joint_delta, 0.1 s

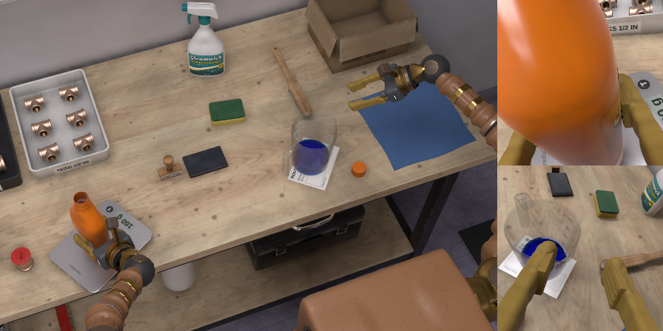R joints 88 45 98 62 132 60 -60, 655 -230 226, 34 76 -56, 91 -41 0, 45. L joints 117 67 31 107 2 50 118, 574 487 114, 86 34 -39, 37 -93 -1, 60. Torso joints 462. Camera -336 455 1697, 51 -20 -84, -36 -93 1

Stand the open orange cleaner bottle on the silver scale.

R500501500501500500499500 L501500500501501500499491
